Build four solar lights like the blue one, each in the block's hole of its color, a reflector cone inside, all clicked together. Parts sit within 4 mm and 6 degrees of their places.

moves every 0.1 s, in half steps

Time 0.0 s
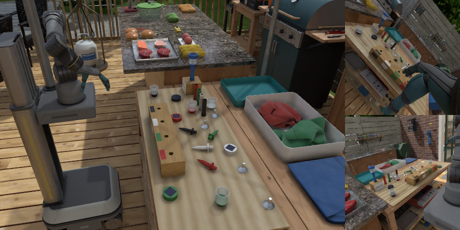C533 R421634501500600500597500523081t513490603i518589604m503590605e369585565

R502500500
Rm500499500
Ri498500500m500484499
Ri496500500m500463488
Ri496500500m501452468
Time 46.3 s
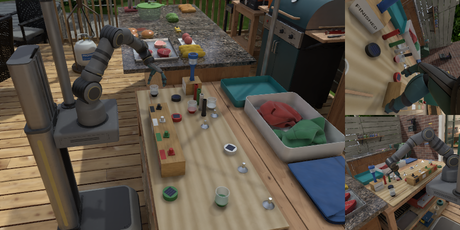C533 R478680603489592461595499470074t513497604i520582606m505585605e431601562

R603480497523488494500t500514500m500487500
R620484500523488494500t500513500i500491499m501487500
R624488499523486494500t500507500i500490499m501488500
R626492499525486493500t500508500i500489500m500489500
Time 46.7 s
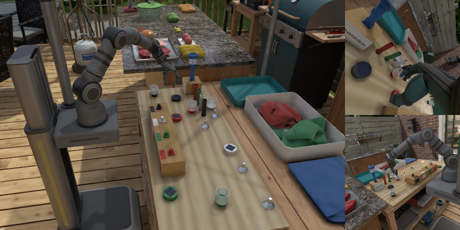C533 R499677604494596474597500477047t513511604i520570605m506569605e435601559

R628496499526486495500i500499500m500499500
R628498499526486495500t500510499i500499500m500499500
R628502499524488496500t500502500i500497500m500498500
R626506499524488496500t500501500i500496500m500497500
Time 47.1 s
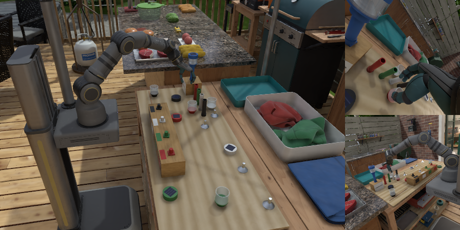C533 R521677605498599488599500485036t513517604i520566605m505566605e443606557

R620512500524488496500t500497500i500498500m500499500
R593526499522488496500t500501500m500499500
R559536499516492497500t500499500i500499500m500499500
R526530499
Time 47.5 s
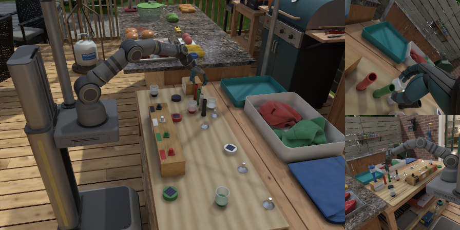C533 R536681605500600498600500491036t513516604i520565605m505565605e452615555

R510516498504498499500
hold
hold
R500498500
R500502500t500502500i500498500m500498500
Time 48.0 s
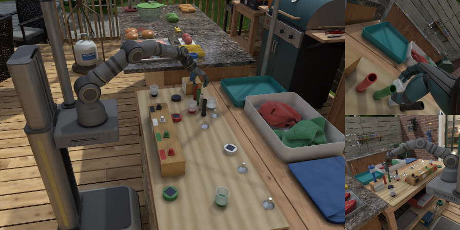C533 R537683605500600500600500491036t513516604i520564605m505564605e453616555

R500526500t500504500i500495500m500496500
R500552500m500496500
R500556500t500504500i500495500m500496500
R498544500t500503500i500495500m500496500e511518502
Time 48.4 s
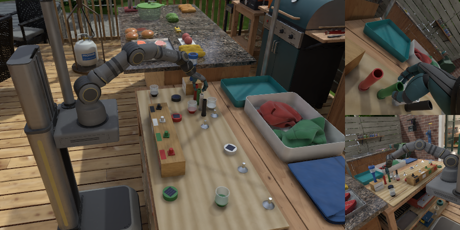C533 R537691605500600500600500492027t513520604i520558605m505560605e454618557

R500522498t500503500i500495500m500496500
Rt500503500i500495500m500496500
Rt500503500i500495500m500496500
Rt500504500i500495500m500496500
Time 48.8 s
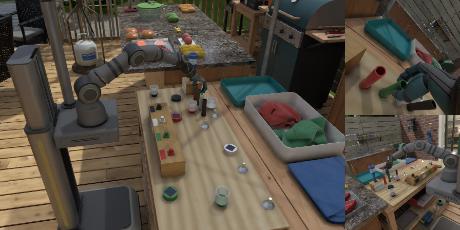C533 R537693605500600500600500491020t513522604i520553605m505555605e455620556

Rt500501500i500497500m500496500
Rt500499500i500501500m500495500
Rt500505499i500497499m500499499
Rt501514496i499493498m500496498
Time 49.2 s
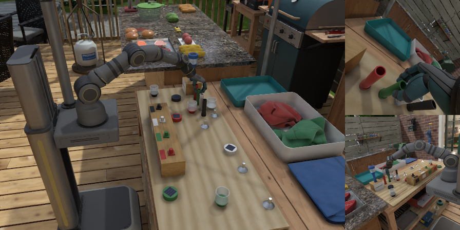C533 R537693605500600500600500492019t513521605i520552605m505552605e455620556

Rt502518495i499491497m500495497
R500494498
R500472498m499493498
R499442496500502500500
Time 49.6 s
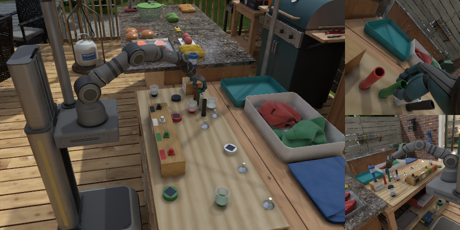C533 R537692605500600500600500491016t513524604i521551605m506553605e455619556

R496408491500510500500m499493497
R493386483500518500500
R486378466500524500500t502516495i498491497
R476380447500528500500t502518494
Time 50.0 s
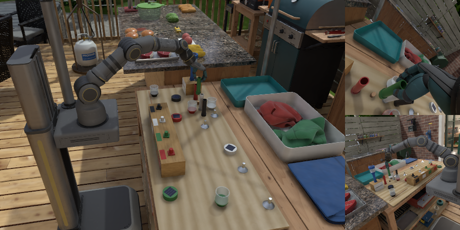C533 R536671602500600500598500481015t513524604i521551605m505552605e451612554

R468392427500530500500t502520494i498490497m500492497
R461404412500530500500t502521493i497489496m500491496
R457418398500530502500
R453430391500530502500
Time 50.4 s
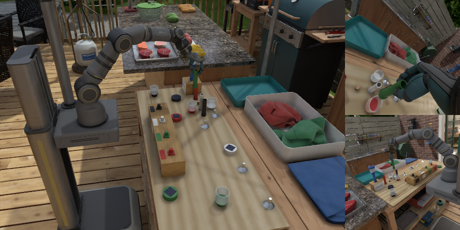C533 R529654586501600501593500463015t513524604i520551605m505552605e442600547

R452442385500530502500
R450450381498530500500
R447460380498530500500
R446468376498530502500
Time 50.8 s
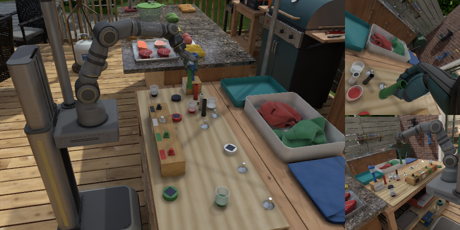C533 R520646566501600500585499447015t513524604i519551605m505552605e430590539

R446476374500530502500
R446482374500530502500
R446488374500530500500
R446494374498530500500
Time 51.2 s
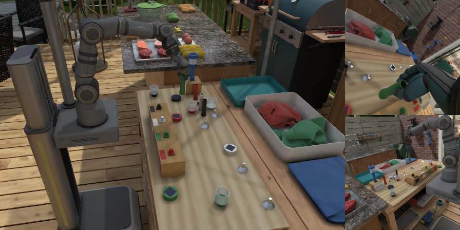C533 R510643543501600501574500432015t513524604i519551605m505552605e417585532

R446502374498530502500
R446508376498528502500
R447516378500528502500
R447526380500530500500
